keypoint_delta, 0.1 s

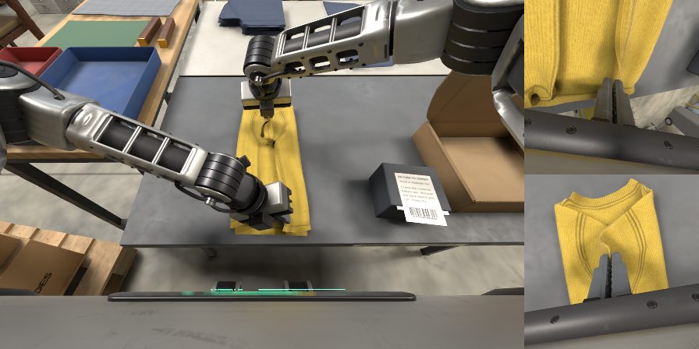R 17 394 445, 7 91 40, 100 -8 0, 4. L 48 442 159, 53 85 0, 85 -53 1, 2. Base. Head 0 58. Camera 468, 0 85 53, 100 0 0

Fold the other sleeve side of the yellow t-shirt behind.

R510496500495500500504500500 L500500500496502500504498500 B500500500 E500499
